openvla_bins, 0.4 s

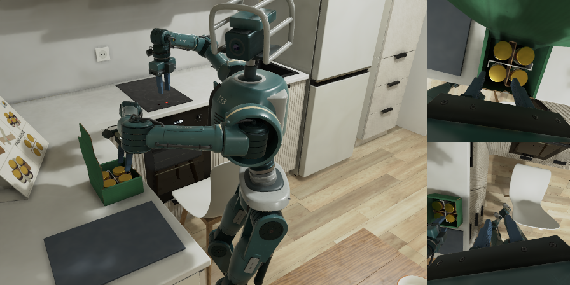R -202 -218 1482, 0 87 49, 56 -41 72, 30. L -329 78 1335, -19 91 37, -56 -41 72, 56. Base. Camera 839, 0 -87 -49

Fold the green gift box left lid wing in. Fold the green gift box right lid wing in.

128 128 128 128 128 128 70 128 128 128 128 128 128 130 127 128 135
